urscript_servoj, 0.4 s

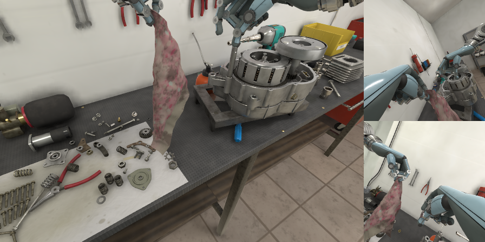R joints 63 118 -47 117 140 -27 -10, 494 -259 1233, 17 36 -92, 89 35 30, 9, tips 16 66 127, 19 113 128, 1 70 82, -11 63 72, -21 61 63. L joints 90 53 -43 107 81 -52 38, 514 -100 1278, 3 -40 -92, -64 70 -32, 0, tips 15 -78 126, 19 -89 127, 7 -72 68, -10 -65 58, -22 -63 51. Torso joints 391. Head -19 41. Camera 126 -27 1357, 71 -24 -66, -32 -95 0
servoj([1.1004, 2.0658, -0.8203, 2.0385, 2.4514, -0.4705, -0.1730]) # right
rq_move(235) # right
set_thumb([0.016, 0.066, 0.127]) # right
set_index([0.019, 0.113, 0.128]) # right
set_middle([0.001, 0.070, 0.082]) # right
set_ring([-0.011, 0.063, 0.072]) # right
set_little([-0.021, 0.061, 0.063]) # right
servoj([1.5712, 0.9193, -0.7495, 1.8639, 1.4202, -0.9143, 0.6631]) # left
rq_move(255) # left
set_thumb([0.015, -0.078, 0.126]) # left
set_index([0.019, -0.089, 0.127]) # left
set_middle([0.007, -0.072, 0.068]) # left
set_ring([-0.010, -0.065, 0.058]) # left
set_little([-0.022, -0.063, 0.051]) # left
set_torso([0.391])
set_head([-0.3249, 0.7211])

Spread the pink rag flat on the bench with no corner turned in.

servoj([1.1200, 1.9320, -0.8117, 1.9084, 2.4986, -0.6279, -0.1993]) # right
set_index([0.016, 0.112, 0.128]) # right
set_middle([0.001, 0.070, 0.081]) # right
set_ring([-0.012, 0.063, 0.072]) # right
set_little([-0.020, 0.060, 0.062]) # right
servoj([1.5437, 0.8613, -0.6871, 1.7016, 1.6773, -0.9235, 0.1406]) # left
set_thumb([0.018, -0.094, 0.119]) # left
set_index([0.022, -0.072, 0.119]) # left
set_middle([0.007, -0.070, 0.068]) # left
set_little([-0.021, -0.062, 0.051]) # left
